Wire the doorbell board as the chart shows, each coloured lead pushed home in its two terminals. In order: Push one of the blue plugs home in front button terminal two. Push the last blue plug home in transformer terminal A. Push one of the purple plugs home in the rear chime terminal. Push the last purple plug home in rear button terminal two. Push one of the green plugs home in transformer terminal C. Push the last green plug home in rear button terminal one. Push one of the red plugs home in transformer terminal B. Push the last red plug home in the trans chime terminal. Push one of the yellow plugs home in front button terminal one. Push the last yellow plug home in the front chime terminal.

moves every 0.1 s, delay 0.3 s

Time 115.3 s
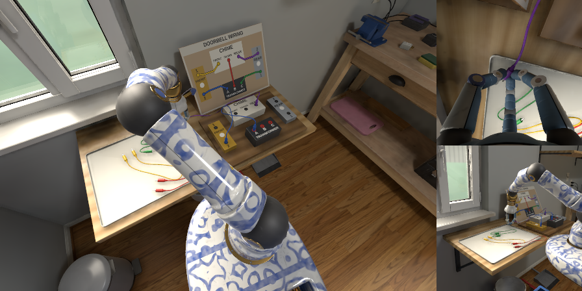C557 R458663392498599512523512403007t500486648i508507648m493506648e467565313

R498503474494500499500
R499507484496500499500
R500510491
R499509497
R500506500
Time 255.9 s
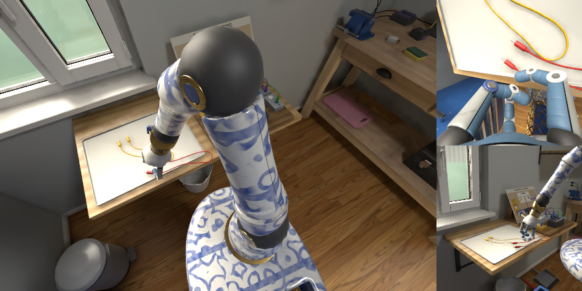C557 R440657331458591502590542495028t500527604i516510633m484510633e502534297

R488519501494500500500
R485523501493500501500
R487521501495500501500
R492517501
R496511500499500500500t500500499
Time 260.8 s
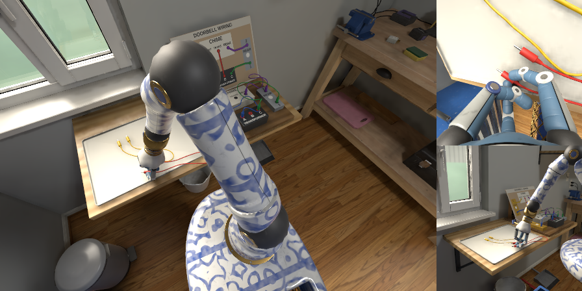C557 R433668331462592490592537490017t500528601i510502639m489503639e490542306

R500497500
R500493500
R502487500501500500500
R505480502503501501500
R511474506507501502500
R518470509511502503500
R523468512515503503500
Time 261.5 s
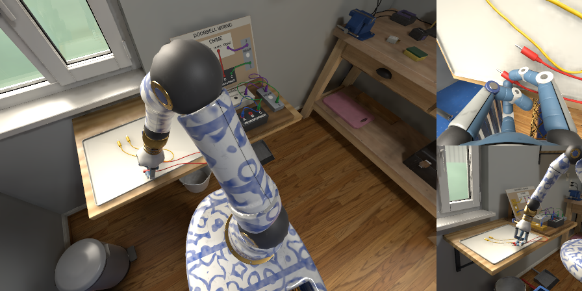C557 R434664332462592491592537490017t500528601i510502639m489503639e493539302

R526466514517503502500
R526467514518503499500
R525468514517503496500
R522471513513503494500
R518476512510503492500
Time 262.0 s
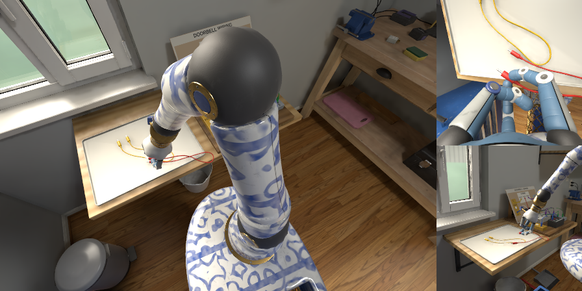C557 R445647338458589516590543496017t500528600i510502639m489503639e511529287

R517478513509503490500
R521477516507503487500
R528476520505503483500
R534483524503504481500
R537492525501504481500
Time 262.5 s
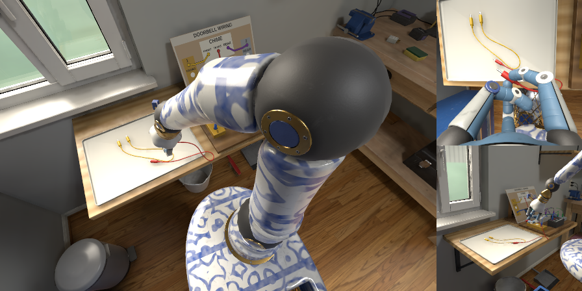C557 R456632345470588536595532500017t500528601i510502639m489503639e524527278

R540497527499504481500
R542499528497503481500
R542500528496503481500
R542500528496504481500
R542500528496504481500
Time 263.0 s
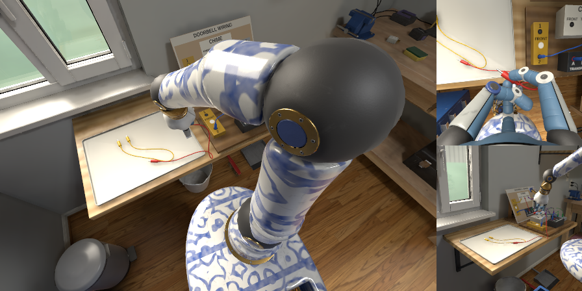C557 R476626358502592539600500495017t500528600i510502639m489503639e521527281

R542500528495503481500
R542500528494504481500e472510524
R542500529494504481500e471512526
R541500528495503482500e473514528
R543501528494503482500e476517531
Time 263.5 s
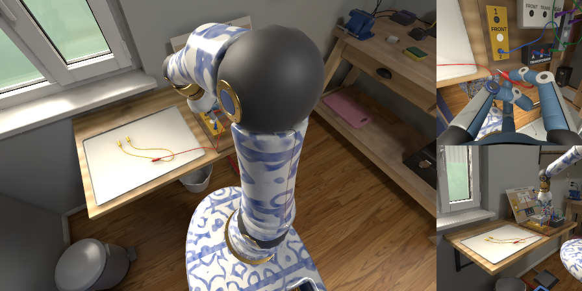C557 R500626373534589529594467491017t500528601i510502639m489503639e509531292

R542501528494504482500
R540502528494504482500
R536508524494503482500
R529516519494503482500
R520524514494504483500
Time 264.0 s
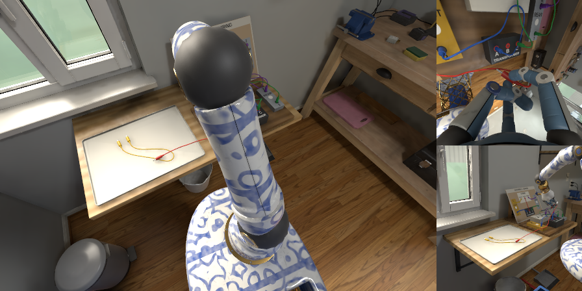C557 R523626387563576516578438490017t500528600i510502639m489503639e497540309

R512531510494503484500
R507531507495502487500
R505525504497501491500
R503516501
R501509500500500499500
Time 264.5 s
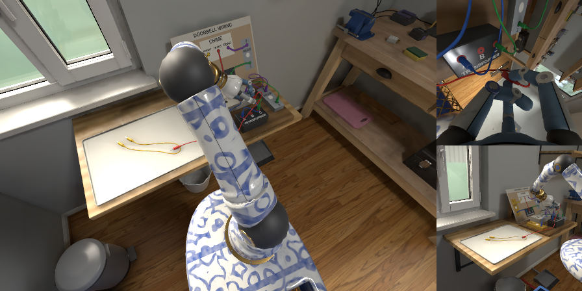C557 R536637395584555503555416495017t500528601i510502639m489503639e485559326

hold
hold
hold
hold
hold
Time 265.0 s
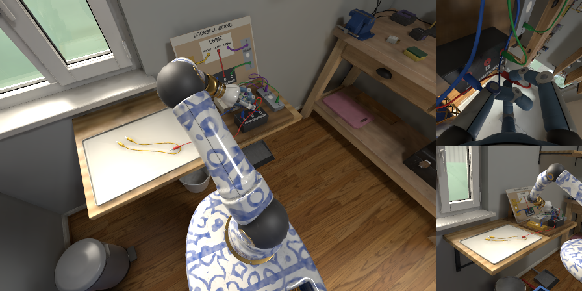C557 R537644396587550501550413496017t500528600i510502639m489503639e482564328

R496506502
R492511504
R494511503
R499508500
R502505499
R503503498
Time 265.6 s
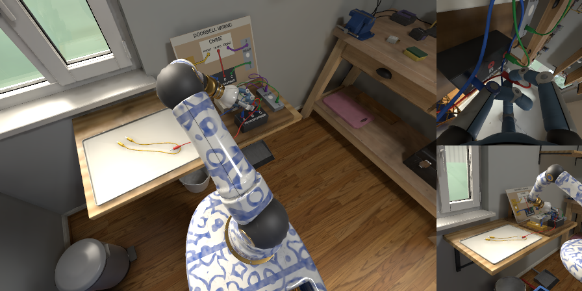C557 R535647397587550501550413496017t500528601i510502639m489503639e481567330

R504502497
R504502497
R501502499
R499502500
R498502501
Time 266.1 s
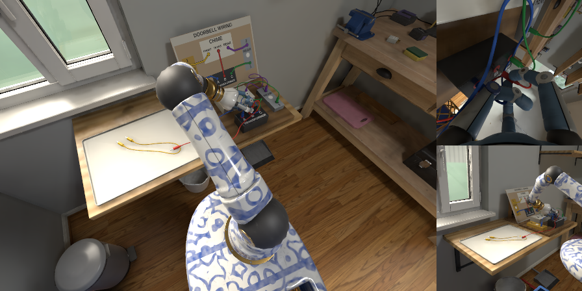C557 R536649396587550501550413496017t500528600i510502639m489503639e481567330

R497501501
R497501500
R497501500
R498502500
R499502500
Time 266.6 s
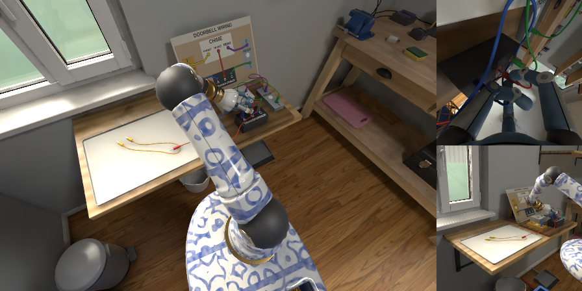C557 R536650396587550501550413496018t500528601i511503639m490503639e481568330

R499503500
R499504500
hold
hold
hold
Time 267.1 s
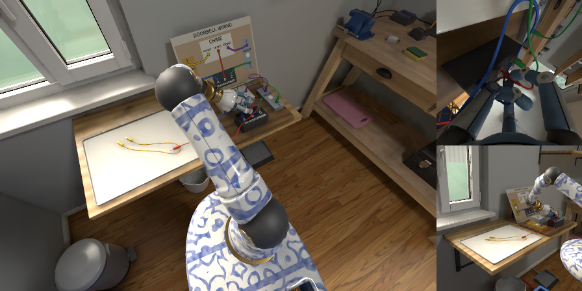C557 R535651396587550501550413496018t500528600i511504639m490505640e480569331

R500499500
hold
hold
Ri505504500m493504500
Ri508506498m492505498
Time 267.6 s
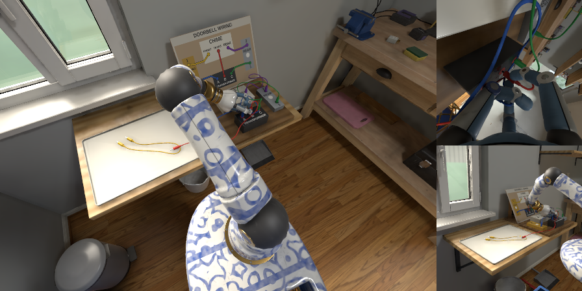C557 R534651396587550501550413496018t500528601i511503639m490505640e480569331

Ri508506498m492505498
Rt500500501i512508502m488507502
R500500499i512508506m487507506
Rt500500502i505504505m493504505
Ri501502504m497501504
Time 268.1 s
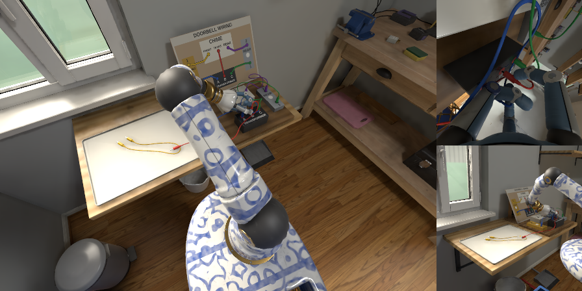C557 R535651396587550501550413496031t500528601i519509638m482511638e480569331

Ri500501504m500500504
hold
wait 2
R497498500t500477521i507504494m493504494
R493496500t500453530i502501487m498502487
R492494500500500502500i500500487m499501487
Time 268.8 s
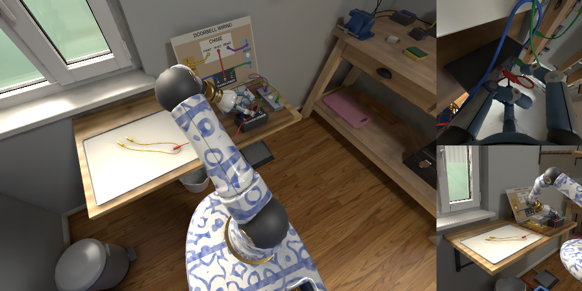C557 R535651396587550501550413496043t500528603i527515646m474515647e480569331

R493492500500500506500i495497492m505497492
R497493500499500513500i492496497m508495497
R502495500499499522500i490494499m509495499
R508497499498499534500t500502499i496498498m504498497
R511499498498499544500t500512493i488493491m513493490
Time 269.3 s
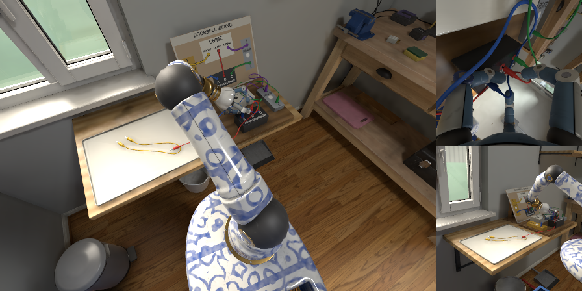C557 R531648396581558501558419496033t500483632i524514633m476514633e483563329

R514503500499499546500t500519488i481489484m520488483
R515505501499499544500t500516489i481489485m519489485
R512505501499499533500t500508497i490494495m510494495
R507504501500500520500t500487508i507504509m493504509
R504504499500500510500
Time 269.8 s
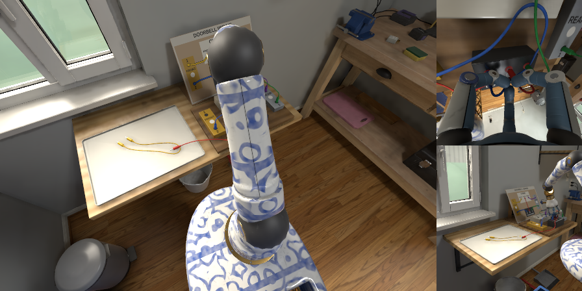C557 R535650396522598500598478500001t500495624i509505623m491505623e516546326

Ri508506508m492506508
Ri509508508m491507508
R502506500t500498501i509509509m491507509
Ri509510510m491506509
Ri508509509m497502502
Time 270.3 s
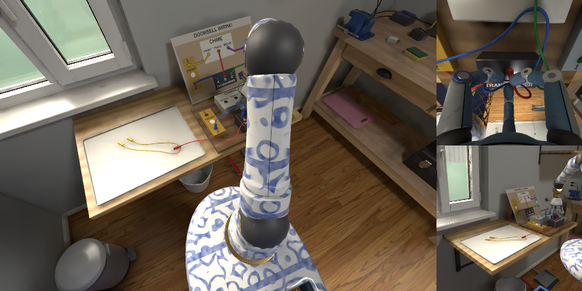C557 R536650396504600501600496500013t500483632i512504627m489506628e524545326

Ri509509510m502499498
Ri499499499m503498497
Ri496496496
hold
Rt500503500i495496498m503498500
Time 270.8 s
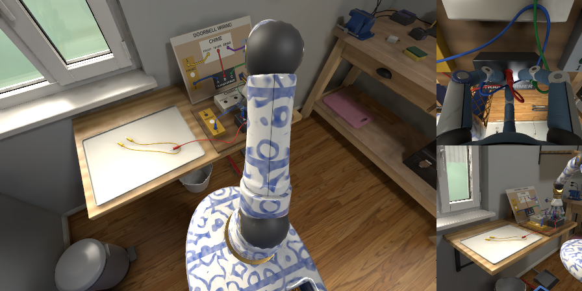C557 R537651396503600500600497500027t500481633i521514637m483510633e524545327

R501500500t500504500i495497499m504497500
Rt500504500i496497500m504497500
R501501501t500504500i496497500m505497500
Rt500504500i496497500m505497500
Rt500504500i495497500m505498500
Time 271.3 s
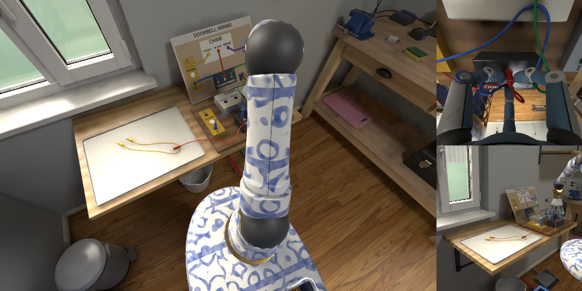C557 R537651396503600500600497500015t500485633i513508633m487508633e524546327

Rt500499500i500500499m505497500
R499501499t500500499i498499499m502499499
R499503499t500509494i488493491m512494490
R499505499t500517488i479488481m521489480
R499506500t500521484i474485473m526486471
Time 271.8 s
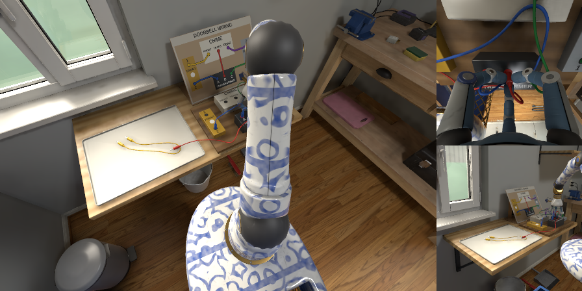C557 R537652396503600500600497500010t500486633i512507633m490505634e524546327

R500508500m526486472
R500509500i475484474m526487473
R500507500
R500507500
hold
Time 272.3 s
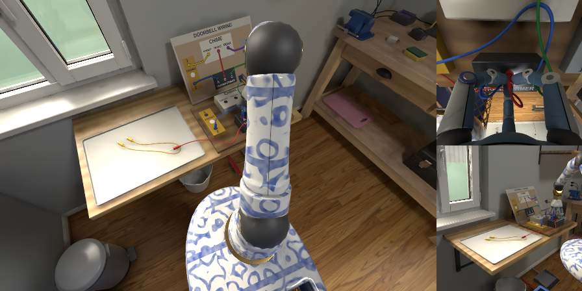C557 R536654396503600500600497500007t500489632i510508632m490504632e524546328

hold
Rt500517486i477485477m524488477
R501506500t500508493i488491489m513494488
R501504500t500496499i501499498m499503498
R500502500t500492501i507502501m494506501
R500499500t500491502i508503502m493507501
R500494500i508503502m493507502
R500485500t500498501i503501501m497503501
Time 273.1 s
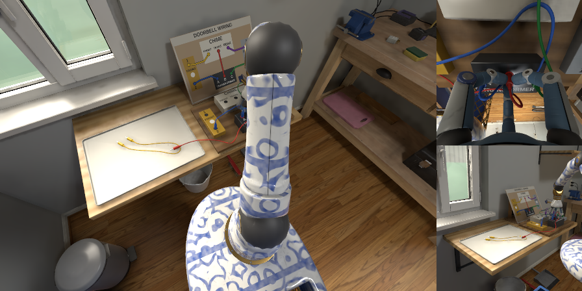C557 R537654396503600500600497500009t500487630i510507631m489504631e524546328

R500477500t500501500m499500500e504491490
R498471499501500500500i499500500m501499500
R495469497504500500500
R485471492511498501500i499500500
R474476486518496502500
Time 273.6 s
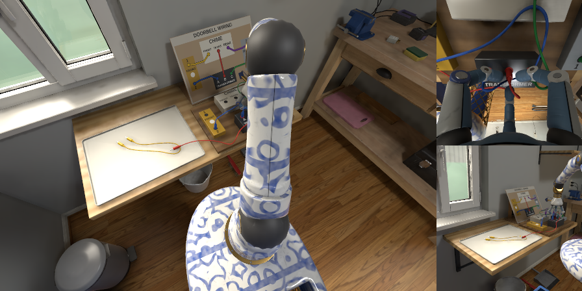C557 R536647396503600500600497500024t500480633i518510633m482510633e525543324

R463485481523494502500
R456494478526493502500
R453499477526493502500
R455501477524492503500
R461502481516490505500
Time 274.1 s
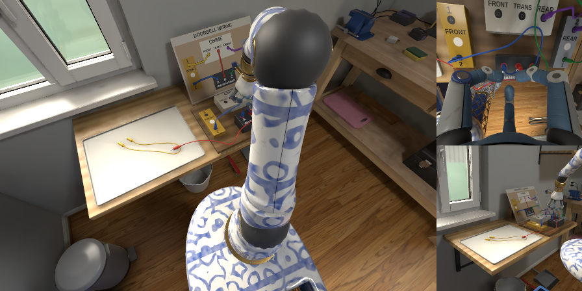C557 R523635390500595530600498506023t500481633i517510633m483510633e523531299

R468501485507488505500
R473500488503489504500
R469500488497488505500
R461499485488487507500
R454499483480486508500e501503514
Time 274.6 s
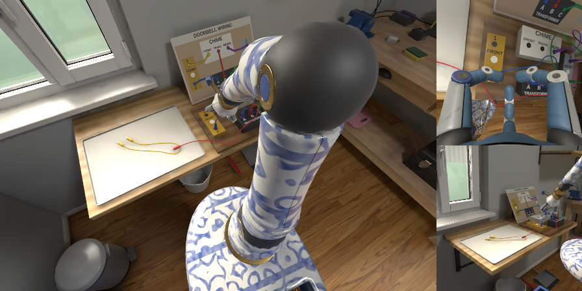C557 R502634381487582556597501523023t500481633i517510633m483510633e523528286

R453500482476487508500
R459507485475488508500
R465519488475488508500
R472530492475489508500
R478538494475490508500
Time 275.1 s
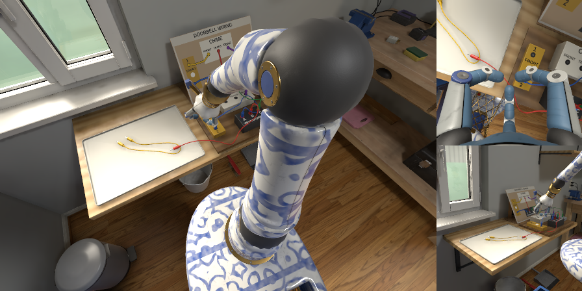C557 R480635371466590526589521540023t500481633i517510633m483510633e523530295

R482538495478492508500
R485533495484495506500
R490524496491497504500
R494514498496498502500
R498506499
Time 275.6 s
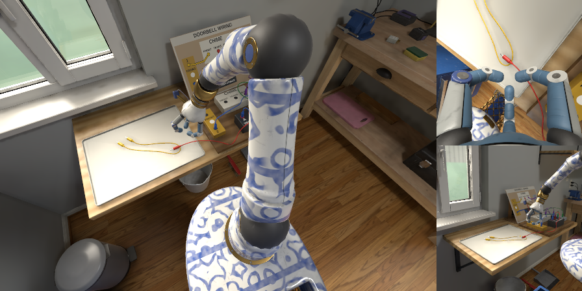C557 R466652365453586481576551540023t500481633i517510633m483510633e523544325

hold
hold
hold
R500500500
hold
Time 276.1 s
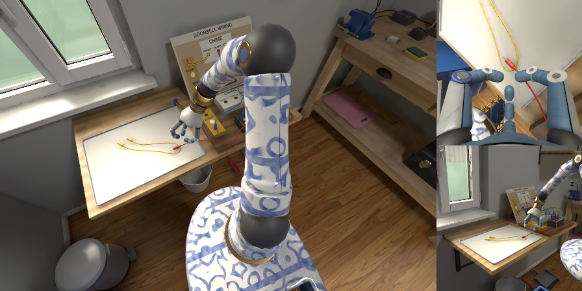C557 R464658364452584474574555539023t500481633i517510633m483510633e522548329

hold
Rt500512505
Rt500515502
Rt500521492
Rt500524484
Rt500522482
Rt500520480
Rt500516480
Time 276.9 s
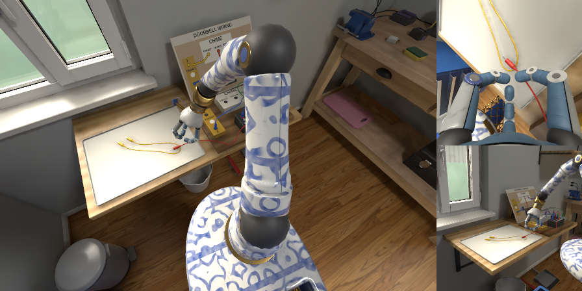C557 R464658364452584474574555539010t500500631i517510633m483510633e523548329

hold
hold
R496505498500501500500t500502498
R491510495501503500500
R485516492501505500500
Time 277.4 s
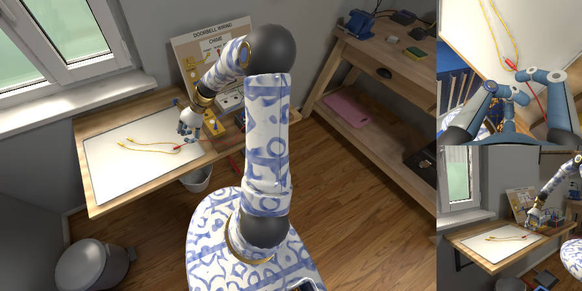C557 R464658364452584474574555539028t500527603i517510633m483510633e522548329

R482521490500505500500
R485521492500504500500
R490518495
R495511498
R498506500t500500499
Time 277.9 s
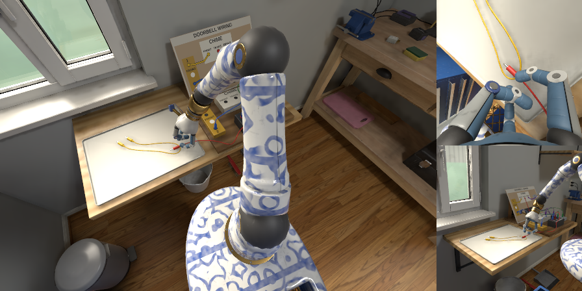C557 R457666361450584478577555534029t500528602i517510633m483510633e519551333

R500503500
hold
hold
hold
Rt500500501
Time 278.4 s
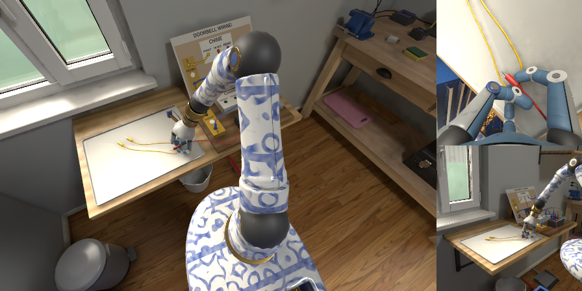C557 R455670360450584479577554533028t500528601i517509632m483509632e519553335

hold
hold
Ri491496502m509495502
hold
Rt500500499i491495501m510495500
Ri489494498m512494497
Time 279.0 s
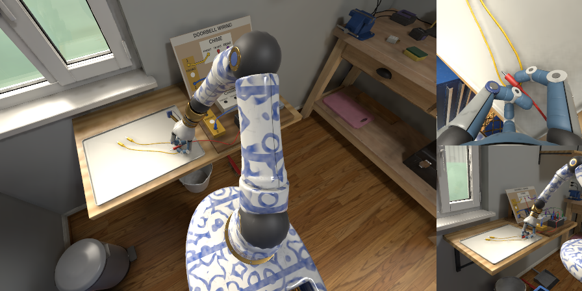C557 R455670360450584479577554533026t500528602i515508633m485509633e519553335

Ri488495496m513495495
Ri486497494m514497494
hold
Rt500500501
hold
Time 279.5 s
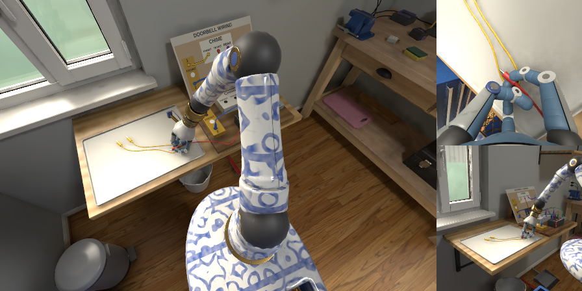C557 R455670360450584479577554533018t500528601i511502637m489502637e519553335

hold
R500497500
R500493500
R501486500502500500500
R502478501504500499500
R506468504509500499500
R509461507515500498500
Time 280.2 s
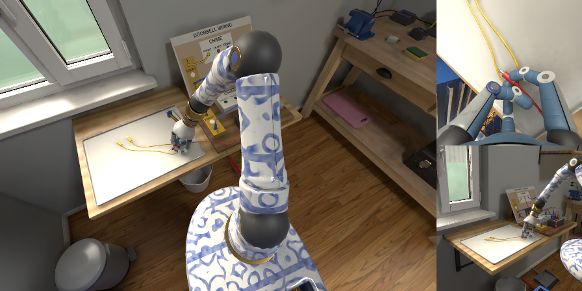C557 R455668360450584479577554534018t500528602i511502637m489502637e519551332

R512456509520500497500
R513454509522499496500
R513454510522499495500
R514455512521499493500
R518462515521498492500
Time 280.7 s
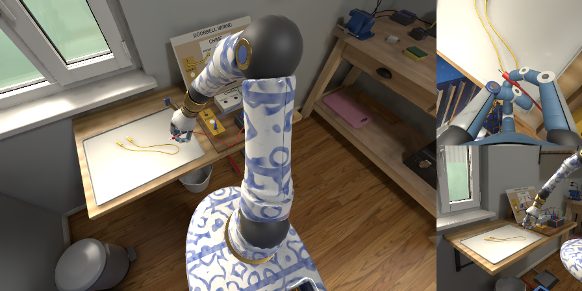C557 R460649364453588501579541546018t500529602i511502637m489502637e521535310

R523472520521498491500
R530485527520498490500
R536494533519498489500
R539499535518499487500
R540501535518499485500
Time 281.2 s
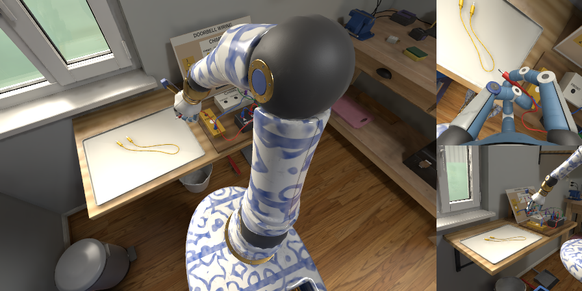C557 R470629374465587536580508559018t500528602i511502637m489502637e522529290

R535501531515499486500
R531501528512499487500
R530501527510499487500
R531501529509500485500
R533502530509500483500
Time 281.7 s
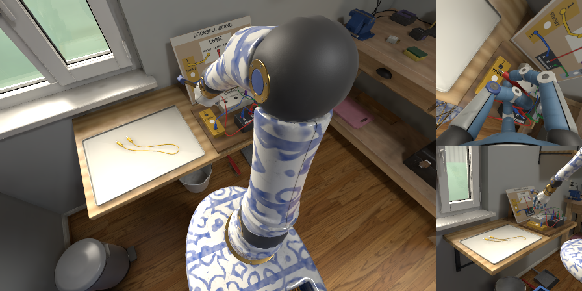C557 R490628392483578560576471558018t500529602i511502637m489502637e520529293

R535500533508501481500
R538499536508501479500
R536505535506502477500
R530511530504502476500
R522521522502502476500
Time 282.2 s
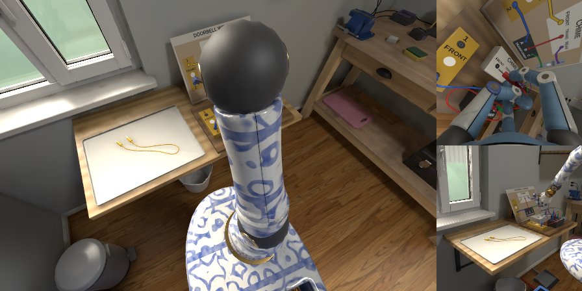C557 R508628408504570572562442552018t500528602i511502637m489502637e501535300

R515530515501503477500
R508532510500503481500
R505528505500502486500
R504520502500502492500
R501511501
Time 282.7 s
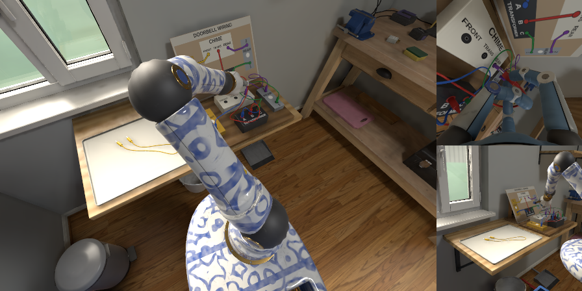C557 R521639420533559574535420549018t500529602i511502637m489502637e471560312

R500505500
hold
hold
hold
hold
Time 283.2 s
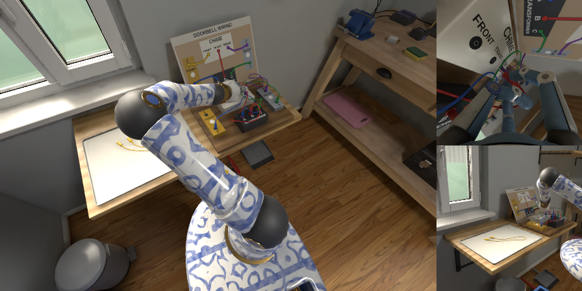C557 R522646421540556573528417548018t500528602i511502637m489502637e464569313

hold
hold
hold
hold
hold
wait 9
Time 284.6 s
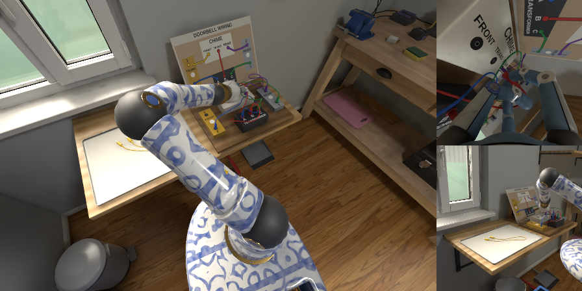C557 R522646421540556573528417548018t500529602i511502637m489502637e464569313

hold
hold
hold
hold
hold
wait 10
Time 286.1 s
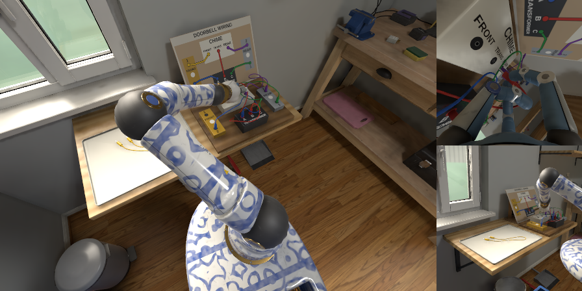C557 R522646421540556573528417548018t500529602i511502637m489502637e464569313

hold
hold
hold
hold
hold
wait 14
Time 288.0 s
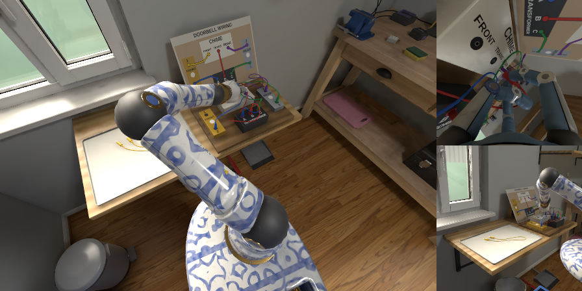C557 R522646421540556573528417548018t500528602i511502637m489502637e464569313

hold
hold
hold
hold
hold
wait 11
